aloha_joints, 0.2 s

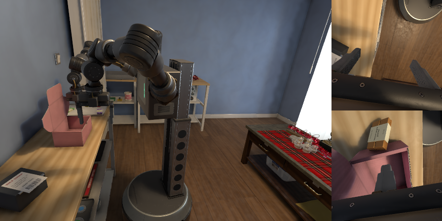R joints 114 13 -112 101 -66 21 100, 507 -83 133, -2 5 -100, -98 19 3, 0. L joints 144 48 -122 131 -76 33 -112, 390 327 241, 0 0 -100, -98 17 0, 110. Torso joints 651. Base. Camera 353 1072 569, -32 -88 -36, -95 32 5
[2.510, 0.830, -2.122, 2.290, -1.320, 0.570, -1.958, 1.00, 1.996, 0.220, -1.958, 1.766, -1.152, 0.372, 1.743, 0.00, 0.651, 0.000, 0.000, 0.000]

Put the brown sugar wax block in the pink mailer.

[2.510, 0.829, -2.121, 2.289, -1.320, 0.570, -1.959, 1.00, 1.937, 0.481, -1.903, 1.885, -1.053, 0.387, 1.724, 0.36, 0.651, 0.000, 0.000, 0.000]
